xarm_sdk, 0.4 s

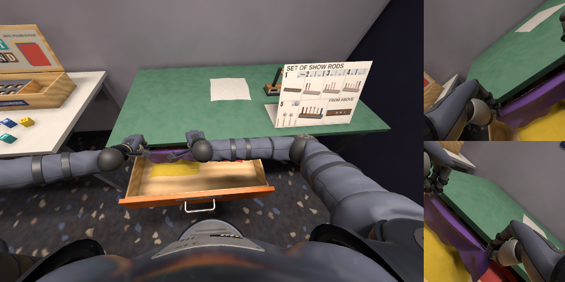R 496 71 825, 20 9 -98, 94 26 22, 0, tips 14 37 125, 22 48 125, 5 48 126, -13 47 122, -27 49 109. L 491 283 825, 22 -2 -98, -97 -3 -22, 0, tips 15 -36 126, 21 -49 125, 4 -49 126, -13 -47 121, -27 -49 110. Base. Head -3 54. Camera 123 -4 1379, 58 -3 -81, -5 -100 0
right.set_servo_cartesian([496.0, 70.5, 824.7, 167.4, -1.9, 105.8])
right.set_gripper_position(0)
right.move_thumb(14.4, 36.8, 125.3)
right.move_index(22.3, 48.4, 125.1)
right.move_middle(5.4, 48.3, 126.1)
right.move_ring(-12.8, 46.6, 121.6)
right.move_little(-27.4, 49.1, 109.4)
left.set_servo_cartesian([491.4, 282.8, 825.2, -167.3, -1.7, -88.4])
left.set_gripper_position(0)
left.move_thumb(14.5, -35.8, 125.6)
left.move_index(21.1, -49.3, 125.2)
left.move_middle(3.9, -48.7, 126.2)
left.move_ring(-12.6, -46.8, 121.2)
left.move_little(-27.4, -48.8, 109.6)
base.move(0.0, 0.0, 0.0)
head.move(-3.0, 54.3)

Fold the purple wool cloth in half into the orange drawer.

right.set_servo_cartesian([493.2, 70.3, 818.2, 167.1, -1.8, 105.9])
right.move_thumb(17.7, 61.8, 115.5)
right.move_index(19.1, 36.8, 120.1)
right.move_middle(4.4, 41.4, 122.0)
right.move_ring(-12.8, 46.5, 121.6)
right.move_little(-27.4, 49.3, 109.4)
left.set_servo_cartesian([488.1, 283.1, 818.5, -167.0, -1.7, -88.5])
left.move_thumb(17.7, -63.3, 114.7)
left.move_index(19.6, -35.6, 119.3)
left.move_middle(4.7, -41.0, 122.1)
left.move_ring(-12.6, -46.7, 121.3)
left.move_little(-27.3, -48.8, 109.6)
base.move(-0.1, 0.0, 0.0)
